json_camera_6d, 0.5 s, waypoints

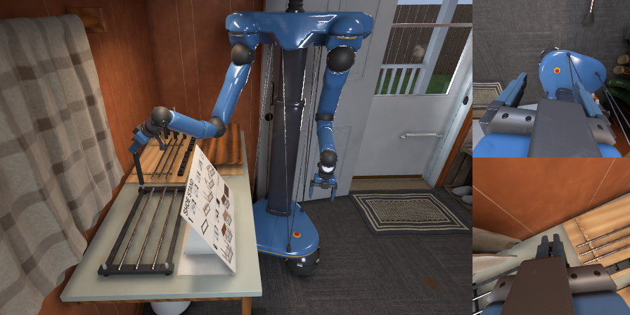R -437 -36 1132, -67 54 51, 24 -49 84, 10. L 425 194 1326, 1 86 50, -98 -9 16, 94. Base. Camera 1549, -1 -86 -50
{"right": {"position": [-0.437, -0.036, 1.132], "rotation": [-0.704, -0.684, -0.193, 0.241, -0.486, 0.840], "gripper": 0.010}, "left": {"position": [0.425, 0.194, 1.326], "rotation": [-0.182, 0.497, -0.848, -0.983, -0.086, 0.161], "gripper": 0.094}, "base": [0.000, 0.000, 0.000]}

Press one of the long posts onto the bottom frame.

{"right": {"position": [-0.436, -0.022, 1.139], "rotation": [-0.704, -0.682, -0.196, 0.237, -0.487, 0.841], "gripper": 0.000}, "left": {"position": [0.425, 0.194, 1.326], "rotation": [-0.182, 0.497, -0.848, -0.983, -0.086, 0.161], "gripper": 0.094}, "base": [0.000, 0.000, 0.000]}
